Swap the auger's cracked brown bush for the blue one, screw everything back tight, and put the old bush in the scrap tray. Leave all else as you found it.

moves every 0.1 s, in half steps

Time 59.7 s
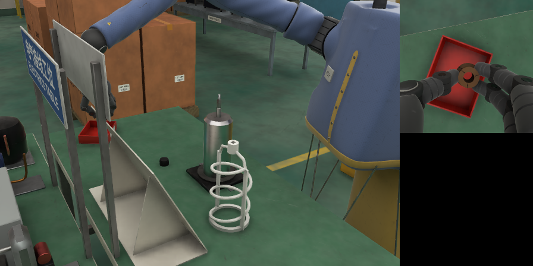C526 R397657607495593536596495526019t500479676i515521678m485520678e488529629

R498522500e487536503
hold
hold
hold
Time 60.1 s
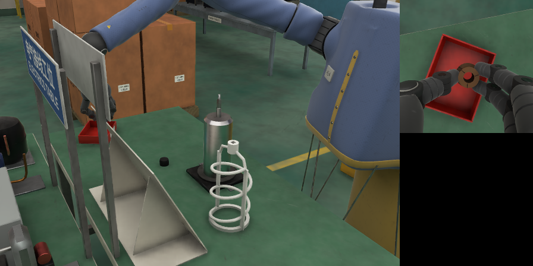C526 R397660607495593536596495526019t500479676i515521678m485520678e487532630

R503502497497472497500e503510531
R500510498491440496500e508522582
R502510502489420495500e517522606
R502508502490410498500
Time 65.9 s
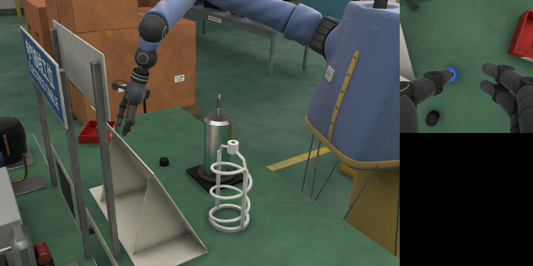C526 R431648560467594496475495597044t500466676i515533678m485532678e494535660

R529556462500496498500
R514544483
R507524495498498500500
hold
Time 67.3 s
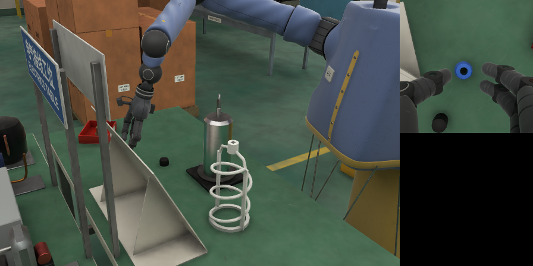C526 R436659553469595495472496596044t500466676i515533678m485532678e491541657

R495530487
R496548489
R497554493e487532485
R500544498
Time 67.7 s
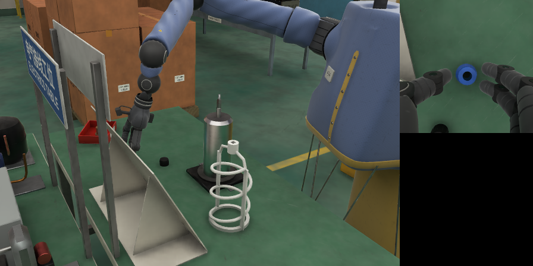C526 R435669552469595495472496596044t500466676i515533678m485532678e489546653

R502528498
R504512499
R502502498
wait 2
Rt500508500i500491499m500492500
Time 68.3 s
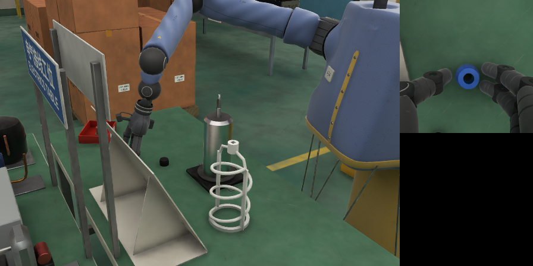C526 R435673551469595495472496596044t500466676i515533678m485532678e488548653

Rt500512500i500487499m500489500
Rt500512500i500488500m500489500
Rt500504500i500498500m500497500
Rt500507497i500495498m500494498
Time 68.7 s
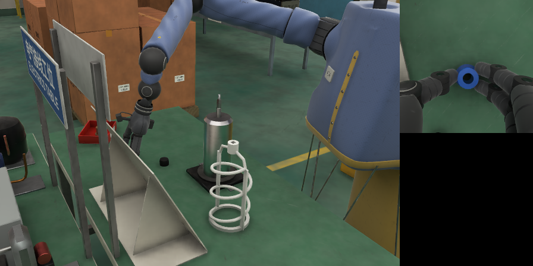C526 R435673551469595495472496596024t500476677i515522678m485523678e488548653

Rt500518492i500486495m500486495
Rt500528486i500478491m500478491
Rm500478491
Rt500527488i500479492m500477491
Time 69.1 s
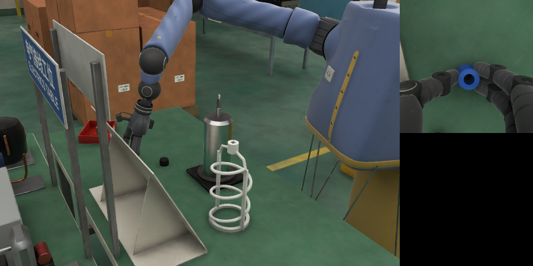C526 R435673551469595495472496596019t500479675i515520677m485522677e488548653

Rt500526488
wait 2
R502476498
R505454497
R516428493
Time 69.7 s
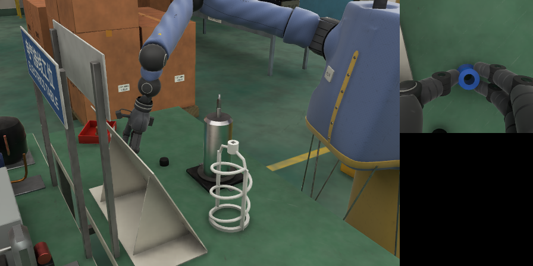C526 R435670551469595495472496596019t500479675i515520677m485522677e489546654

R528414492502498500500
R540402489502494500500e519444508
R551402485500492498500e521442507
R557404482500492498500
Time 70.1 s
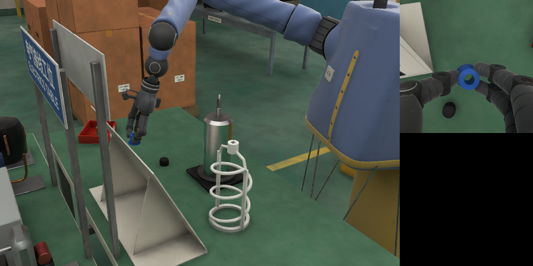C526 R443650549469595494468496595019t500479675i515520677m485522677e493534655

R561408483500490498500
R564410482500490498500
R564412482500490498500
R566412480500490498500e526446504
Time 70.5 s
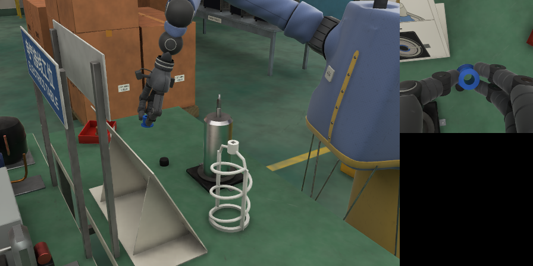C526 R456631546469595492462496592019t500479675i515520677m485522677e498523658

R568412479500490498500
R571412477500488500500
R570416479500488498500
R572418480500490498500
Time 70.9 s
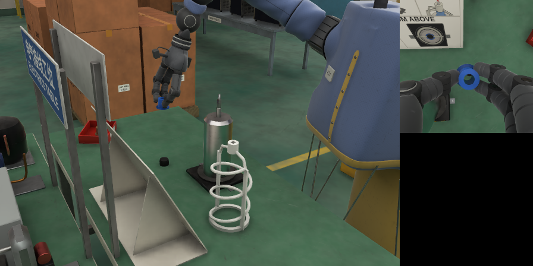C526 R470613543470595489454496589019t500479675i515520677m485522677e504512658

R575418478500490498500e532448495
R577420477502490498500
R580424475500490500500
R586432474500488500500
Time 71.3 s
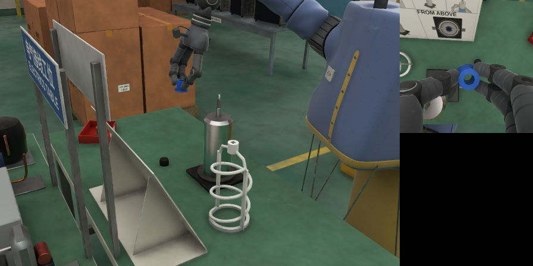C526 R486597539470595488448495585019t500479675i515520677m485522677e511500657

R588438475500490498500e533452491
R591454471500490498500e553426485
R591472471500492498500e570412481
R584500474500494498500e548438478
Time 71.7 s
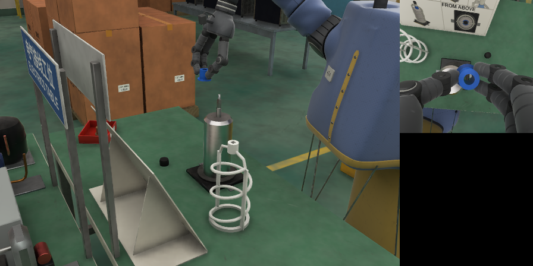C526 R504588534471595486443495582019t500479675i515520677m485522677e522485653

R568524479e511480478
R542538487e488506483
R520538494e480514489
R509522496
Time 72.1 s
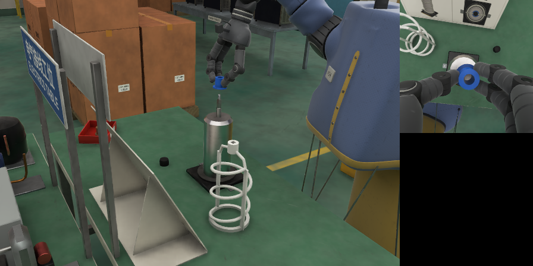C526 R514594532472595486442495581019t500479675i515520677m485522677e523482648

hold
R505498497500498500500
hold
hold
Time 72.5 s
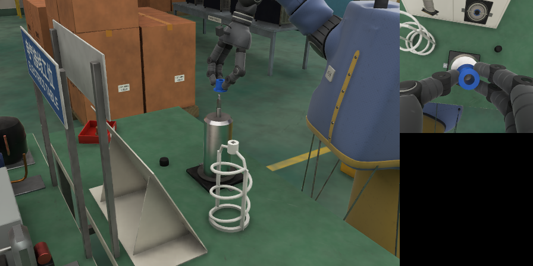C526 R514596531472595485441495581019t500479675i515520677m485522677e522483647

hold
hold
hold
R505498497t500525489i500479491m500477490
hold
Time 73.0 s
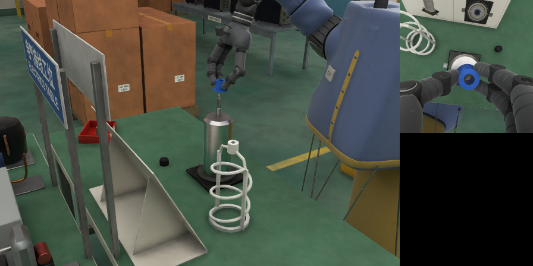C526 R514596531472595485441495581019t500479675i515520677m485522677e522483647

hold
hold
R499516496505500497500
R497532495509500496500
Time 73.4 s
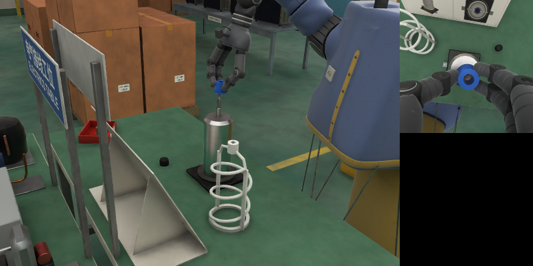C526 R514598531474596487441494581019t500479675i515520677m485521677e521483646

R497540495
R501534496
R502528500
R502524500500500500500e488512497
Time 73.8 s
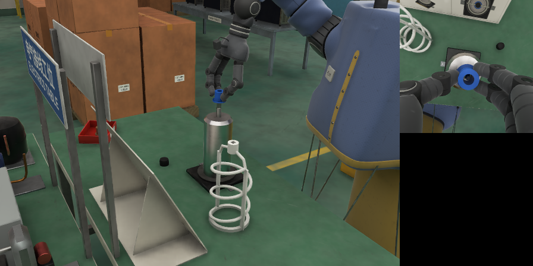C526 R514604531474596489441493580019t500479675i515519676m485521676e517486641

R504528501
R502536498t500527488i500480493m500479493
R500540498
R502540500
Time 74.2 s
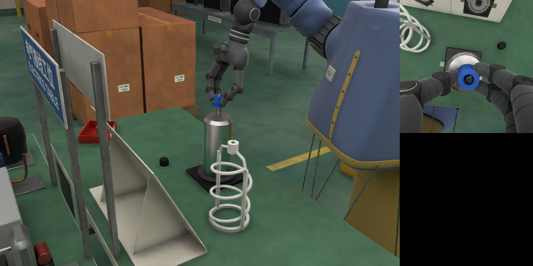C526 R514609531474596489441493580019t500479675i515519676m485521677e515487640

R502540500
R502540498
R502540498
R502536500
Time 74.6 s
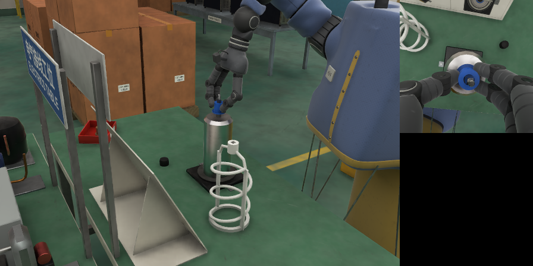C526 R514614531474596489441493580019t500479675i515520676m485522677e512490638

R502528500
hold
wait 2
R502514500
R502518500
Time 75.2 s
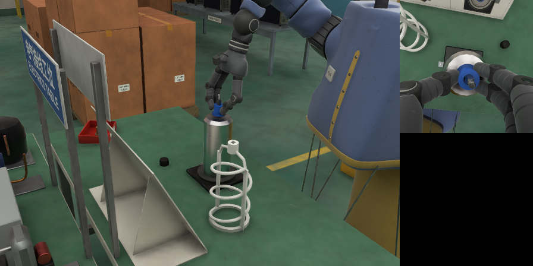C526 R514616531474596489441493580019t500479675i515520676m485522677e511491637

R502520500
R502520498
R502520498e493510496
R502522500
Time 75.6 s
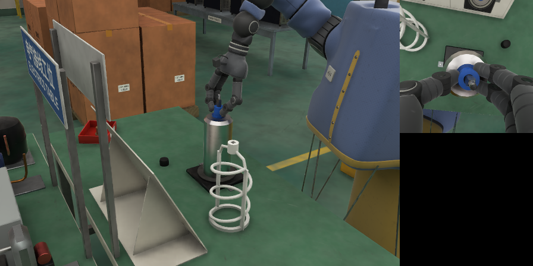C526 R514618531474596489441493580019t500479675i515520676m485522677e510492637

R502520500
R502520500
R502524500
R502526500
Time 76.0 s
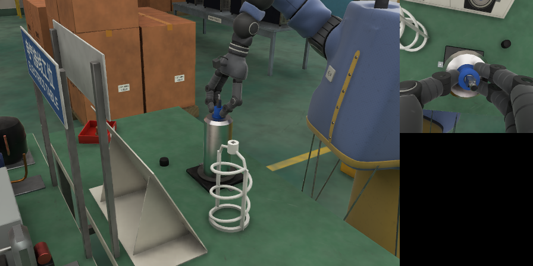C526 R514618531474596489441493580019t500480675i515520676m485522677e510492636

R502498498500500500500
R502498500
hold
R502500500500500500500
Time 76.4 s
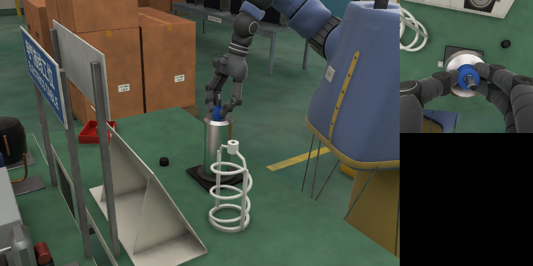C526 R514618531474596489441493580019t500479675i515520677m485522677e510492637

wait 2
Rt500521491i500484494m500483494
R502500500t500507497i500495498m500494498
Rt500499500i500501500m500501500
Rt500498500i500502500m500502500
Rt500497500i500503500m500503500
Rt500497500i500504500m500504500
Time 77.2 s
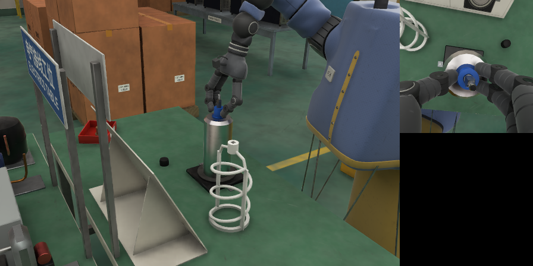C526 R513618531474596489441493580024t500476675i515522677m485524677e510492637

Rt500490501i500512501m500511501
R502496498t500490501m500508501
Rt500493501i500507501
Rt500498500i500502500m500501500
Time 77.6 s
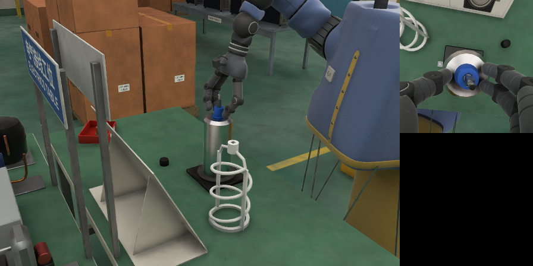C526 R514618531474596489441493580044t500466676i515533678m485532678e510492637

R502486498
R502466498
R498452498
R493452494500502498500
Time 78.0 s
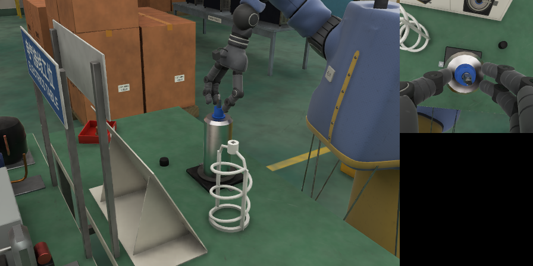C526 R513612531474596489441493580043t500466676i515532678m485532678e513490639

R471458485499508496500e512490511
R442464474497518493500
R429466459496532491500
R433466442497544487500
